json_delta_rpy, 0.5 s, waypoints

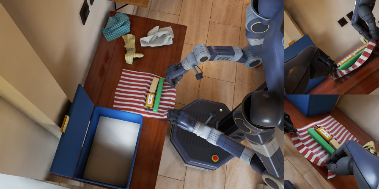R 345 -25 51, -6 16 -98, 94 34 0, 0, tips 14 42 125, 22 52 126, 2 48 125, -12 47 121, -27 49 110. L 328 136 47, 75 -20 -63, -60 16 -78, 0, tips 16 -46 125, 23 -55 127, 3 -45 124, -12 -44 119, -28 -49 109. Base. Camera 402 538 1233, 7 -37 -93, -97 -23 2

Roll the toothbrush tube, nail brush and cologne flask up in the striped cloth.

{"right": {"position": {"x": 12.7, "y": -0.4, "z": 11.8}, "rotation": {"roll": 0.2, "pitch": 2.3, "yaw": 0.5}, "thumb": {"thumb_x": 5.1, "thumb_y": 32.8, "thumb_z": -17.1}, "index": {"index_x": -3.1, "index_y": -20.7, "index_z": -9.9}, "middle": {"middle_x": 2.3, "middle_y": -8.8, "middle_z": -4.9}, "ring": {"ring_x": 0.0, "ring_y": 0.2, "ring_z": -0.3}, "little": {"little_x": -0.3, "little_y": 0.4, "little_z": 0.0}}, "left": {"position": {"x": 18.4, "y": -1.3, "z": 18.3}, "rotation": {"roll": 3.2, "pitch": 12.7, "yaw": 1.8}, "thumb": {"thumb_x": 3.6, "thumb_y": -33.1, "thumb_z": -16.7}, "index": {"index_x": -4.4, "index_y": 22.6, "index_z": -9.8}, "middle": {"middle_x": 1.7, "middle_y": 6.3, "middle_z": -3.6}, "ring": {"ring_x": 0.0, "ring_y": -0.2, "ring_z": 0.0}, "little": {"little_x": 0.5, "little_y": 0.0, "little_z": -0.1}}, "base": {"forward": -0.1, "left": 0.0, "turn_left": 0.0}}
